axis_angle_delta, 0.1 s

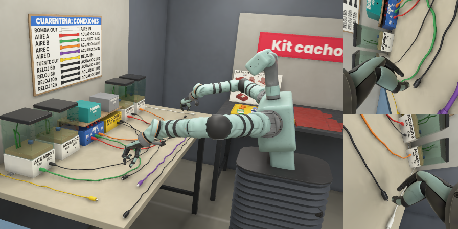R 634 -444 882, 4 -44 -90, 100 7 1, 9, tips 13 24 104, 13 54 105, 6 36 62. L 616 453 883, 10 43 -90, -97 23 0, 9, tips 12 -24 104, 13 -54 105, 5 -36 62. Base. Camera 76 1557 1501, 30 -91 -30, -94 -33 7

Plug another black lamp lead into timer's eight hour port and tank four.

right position: 0.1 0.2 -1.1; rotation: -1.00 -0.07 0.01 5.2; gripper: 0.9; thumb: 0.0 0.0 0.0; index: 0.0 0.0 0.1; middle: 0.0 0.0 0.0
left position: -0.2 0.1 -1.1; rotation: 0.91 -0.23 -0.35 5.7; gripper: 0.9; thumb: 0.0 0.1 0.0; index: 0.1 0.0 0.0; middle: 0.0 0.0 -0.1
base: 0.0 0.0 0.0
